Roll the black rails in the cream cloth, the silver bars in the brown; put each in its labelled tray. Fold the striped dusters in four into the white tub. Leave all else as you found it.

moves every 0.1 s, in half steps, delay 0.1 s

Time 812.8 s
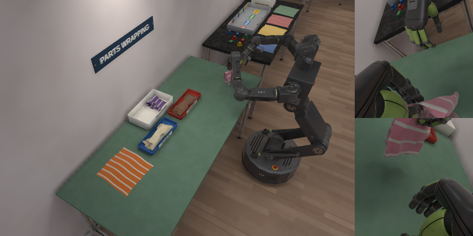C547 R639828703500600500412500452041t515518624i521575625m504575625r487576622l472578609e733785734 L609808662501600500491500400000t513464625i521449626m504449625r487453621l472451609e606789569

L462486469500468500500
L464488468498466501500
L465490470498466501500
L468490470501466502500
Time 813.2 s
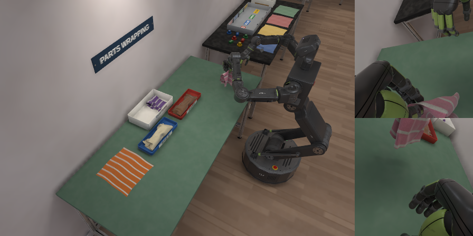C547 R639828703500600500412500452041t515518624i521575625m504575625r487576622l472578609e733785734 L600805656501600500517500401000t513464625i521449626m504449625r487453621l472451609e606787562

L472492473502468503500e500488474
L472492473502468503500
L472492473504468502500
L472496473504466502500
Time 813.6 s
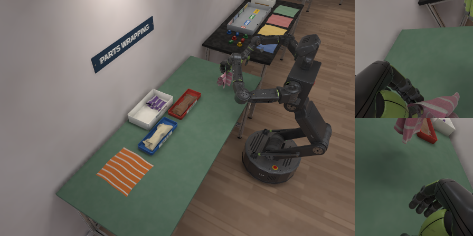C547 R639828703500600500412500452041t515518624i521575625m504575625r487576622l472578609e733785734 L593803650499600501541501409000t513464625i521449626m504449625r487453621l472451609e606785556

L472494473502466503500
L473494474502468503500
L474494473502468503500
L474496473504466502500
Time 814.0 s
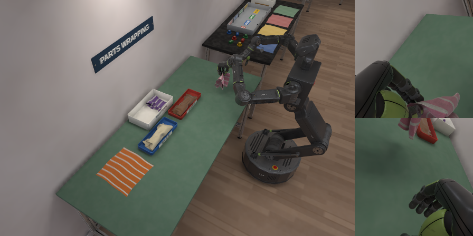C547 R639828703500600500412500452041t515518624i521575625m504575625r487576622l472578609e733785734 L586803644497600503565505425000t513464624i521449626m504449625r487453621l472451609e607784552

L474496473504466502500
L474498473502468503500
L480498479501476502500
L489498486501484502500
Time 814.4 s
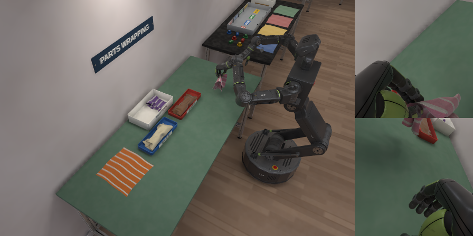C547 R639828703500600500412500452041t515518624i521575625m504575625r487576622l472578609e733785734 L580802639494600505581508441000t513464624i521449626m504449625r487453621l472451609e607784550

L495498491501490502500
hold
hold
hold
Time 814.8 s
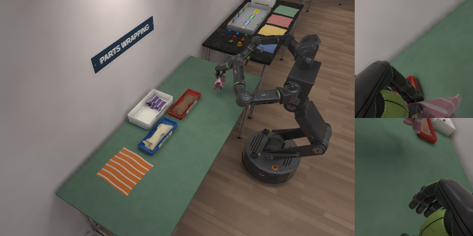C547 R639828703500600500412500453041t515518624i521575625m504575625r487576622l472578609e733785734 L578802637493600505585509448000t513464624i521449626m504449625r487453621l472451609e607784549

hold
hold
L503498501
hold
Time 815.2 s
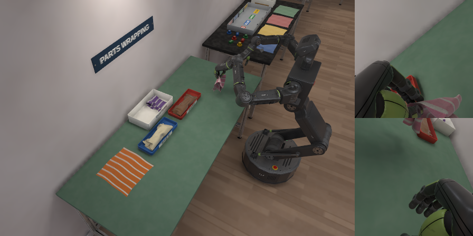C547 R639828703500600500412500452041t515518624i521575625m504575625r487576622l472578609e733785734 L578802637493600505585508448000t513464624i521449626m504449625r487453621l472451609e607784550

hold
hold
hold
hold
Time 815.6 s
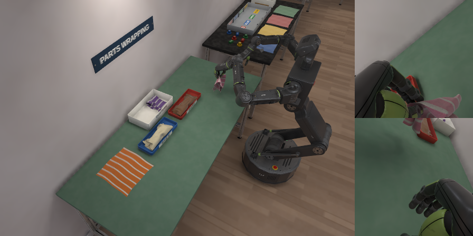C547 R639828703500600500412500452041t515518624i521575625m504575625r487576622l472578609e733785734 L578802637493600505585508448000t513464624i521449626m504449625r487453621l472451609e607784550

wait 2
B501503500
B503509500
B505517500
B508525500
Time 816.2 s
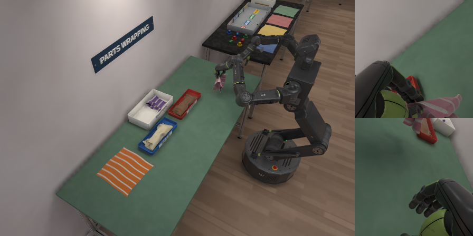C547 R639828703499600500412499453041t515518624i521575625m504575625r487576622l472578609e731785733 L578802637493600504585509448000t513464624i521449626m504449625r487453621l472451609e606784549

B511533500
B513540500
B515547500
B517552500
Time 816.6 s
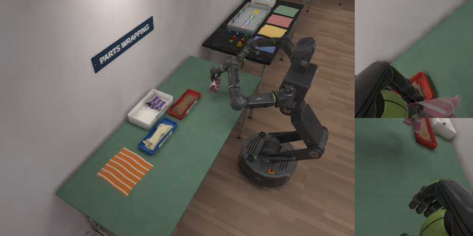C547 R627828693500600500412500452041t515518624i521575625m504575625r487576622l472578609e720785723 L566802627493600505585508448000t513464624i521449626m504449625r487453621l472451609e595784539

B518556500
B519560500
B520563500
B521565500
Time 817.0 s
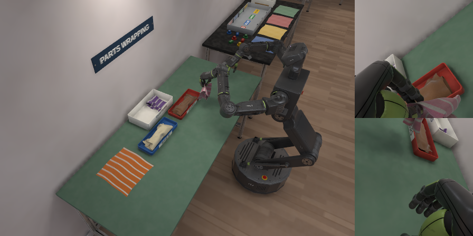C547 R608828676500600500412500453041t515518624i521575625m504575625r487576622l472578609e700785706 L547802610493600505585508448000t513464624i521449626m504449625r487453621l472451609e575784522

B521566500
B521566499
B520564499
B520562500
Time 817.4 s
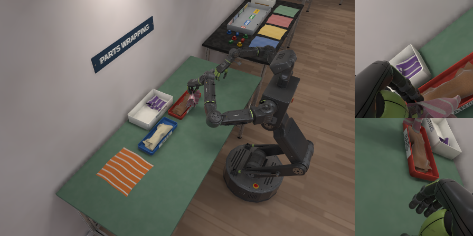C547 R584828656500600500412500453041t515518624i521575625m504575625r487576622l472578609e678785686 L523802590493600505585508448000t513464624i521449626m504449625r487453621l472451609e552784502

B519559500
B517554500
B515549500
B514543500
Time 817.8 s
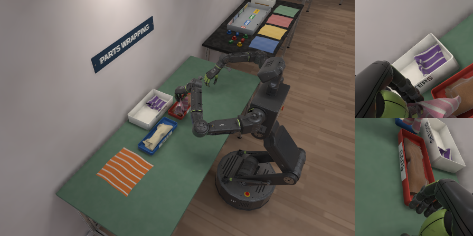C547 R563828638500600500412500453041t515518624i521575625m504575625r487576622l472578609e657785668 L502803572493600505585508448000t513464624i521449626m504449625r487453621l472451609e531784484

B512537500
B509530500
B507522500
B505514500
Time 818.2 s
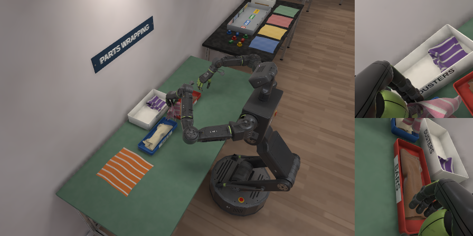C547 R550828626500600500412500453041t515518624i521575625m504575625r487576622l472578609e644785657 L489803560493600505585508448000t513464624i521449626m504449625r487453621l472451609e518784473

hold
hold
hold
hold
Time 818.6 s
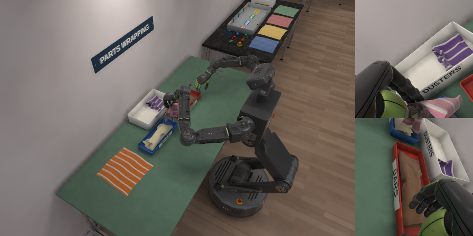C547 R547828624500600500412500453041t515518624i521575625m504575625r487576622l472578609e641785654 L486802558493600505585508448000t513464624i521449626m504449625r487453621l472451609e515784471

hold
hold
hold
hold
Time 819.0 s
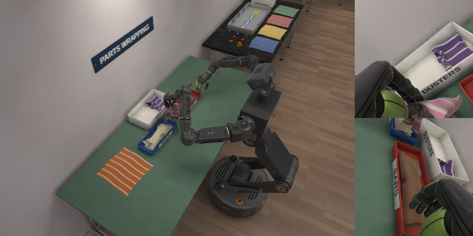C547 R548828624500600500412500453041t515518624i521575625m504575625r487576622l472578609e641785654 L486802558493600505585508448000t513464624i521449626m504449625r487453621l472451609e515784470

hold
hold
hold
hold
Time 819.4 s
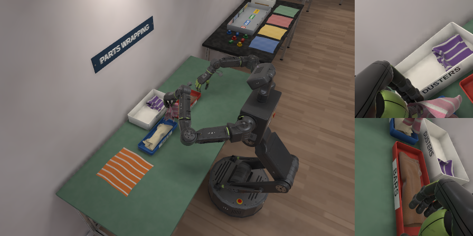C547 R548828624500600500412500453041t515518624i521575625m504575625r487576622l472578609e641785654 L487802558493600505585508448000t513464624i521449626m504449625r487453621l472451609e515784470

hold
hold
hold
hold
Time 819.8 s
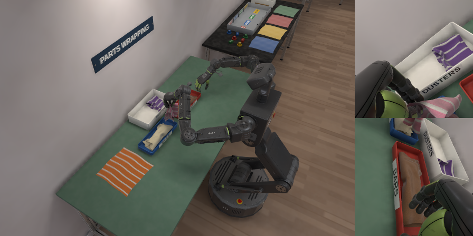C547 R548828624500600500412500453041t515518624i521575625m504575625r487576622l472578609e641785654 L486802558493600505585508448000t513464624i521449626m504449625r487453621l472451609e515784470

hold
hold
L490500504501500502500
L479504508502500503500
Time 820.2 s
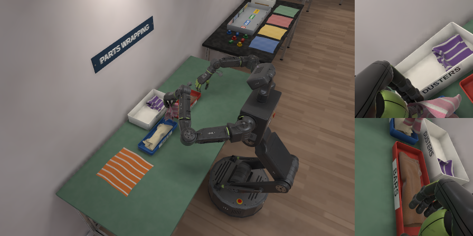C547 R548828624500600500412500453041t515518624i521575625m504575625r487576622l472578609e641785654 L486802558493600505585508448000t513464624i521449626m504449625r487453621l472451609e515784470

L471508513502500503500
L465510519503500505500
L461510521504500507500
L463512520504500507500
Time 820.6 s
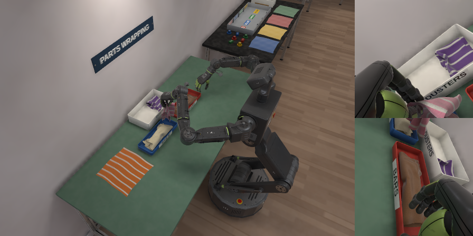C547 R548828624500600500412500453041t515518624i521575625m504575625r487576622l472578609e641785654 L480804561490599506585512448000t513464624i521449626m504449625r487453621l472451609e515785473

L462514519504500507500
L463514520504500507500
L465516519503500505500
L465518519503500505500
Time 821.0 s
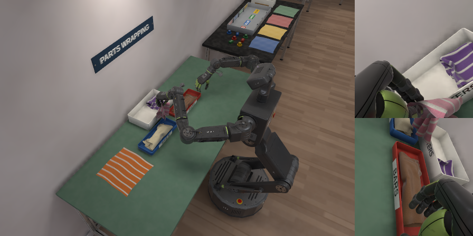C547 R548828624500600500412500453041t515518624i521575625m504575625r487576622l472578609e641785654 L471808566486599509584517448000t513464624i521449626m504449625r487453621l472451609e514787477

L466520521503500505500
L466522521503500505500
L468522520503500505500e500506523
L469524519503500505500
